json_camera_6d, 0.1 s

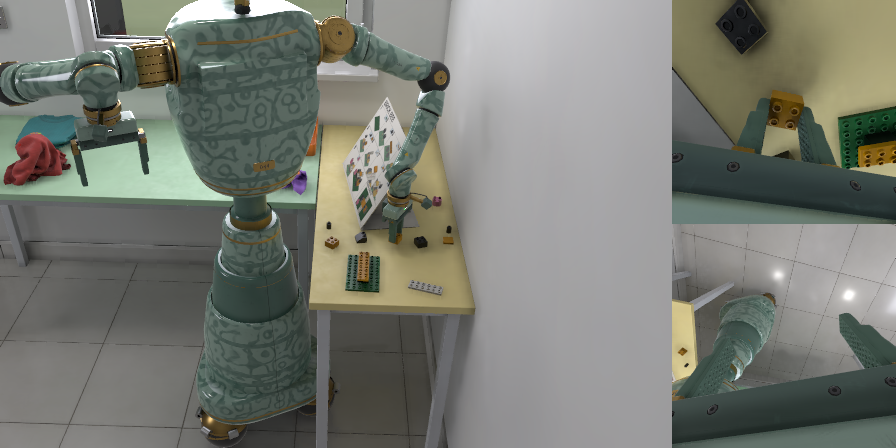R -449 -103 1373, -2 83 56, -91 22 -35, 110. L 180 33 2051, -2 82 57, -50 48 -72, 30. Base. Camera 1233, 2 -82 -57
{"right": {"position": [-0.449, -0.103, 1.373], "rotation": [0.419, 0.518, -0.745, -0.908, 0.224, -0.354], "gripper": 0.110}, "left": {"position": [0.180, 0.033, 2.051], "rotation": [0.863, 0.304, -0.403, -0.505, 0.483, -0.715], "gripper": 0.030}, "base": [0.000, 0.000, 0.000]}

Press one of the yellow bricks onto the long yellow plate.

{"right": {"position": [-0.449, -0.103, 1.373], "rotation": [0.419, 0.519, -0.745, -0.908, 0.225, -0.354], "gripper": 0.110}, "left": {"position": [0.160, 0.034, 2.020], "rotation": [0.709, 0.415, -0.570, -0.705, 0.392, -0.591], "gripper": 0.021}, "base": [0.000, 0.000, 0.000]}
